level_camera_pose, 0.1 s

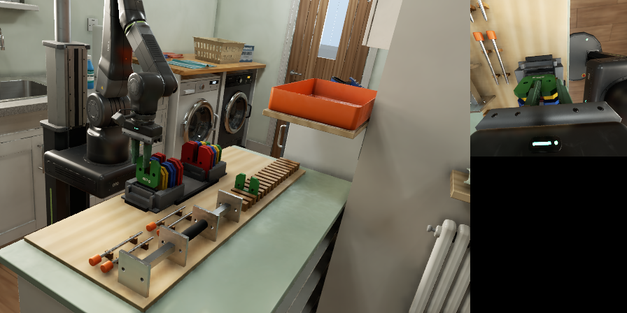R -220 434 1022, 0 100 0, -87 0 49, 31. Base. Camera 573, 5 35 94, 99 -14 0
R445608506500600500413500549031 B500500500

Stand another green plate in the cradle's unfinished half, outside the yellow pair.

R445610505501600500412501548022
